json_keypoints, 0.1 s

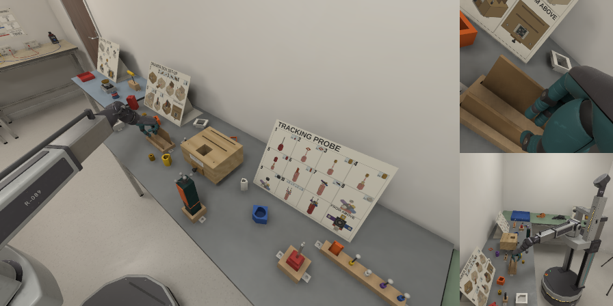R 791 159 93, 0 1 -100, 94 -34 0, 14, tips 15 33 122, 23 62 123, 6 62 123, -9 32 78, -18 32 70. Base. Camera 202 -598 756, 63 33 -70, 41 -91 -6
{"arm": {"points": [791.2, 158.0, 212.5, 774.7, 164.4, 92.6, 807.0, 152.9, 92.4], "thumb": [15.4, 32.9, 122.0], "index": [23.4, 62.2, 122.8], "middle": [6.1, 62.0, 123.2], "ring": [-8.7, 31.6, 78.1], "little": [-18.2, 32.3, 69.9]}, "base": [0.0, 0.0, 0.000]}

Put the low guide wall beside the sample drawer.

{"arm": {"points": [795.1, 162.0, 188.3, 779.3, 168.3, 68.4, 810.8, 157.2, 68.3], "thumb": [15.3, 33.4, 122.0], "index": [23.5, 61.8, 122.9], "middle": [6.1, 61.6, 123.2], "ring": [-8.7, 31.4, 77.7], "little": [-17.7, 32.8, 70.1]}, "base": [0.0, 0.1, 0.000]}
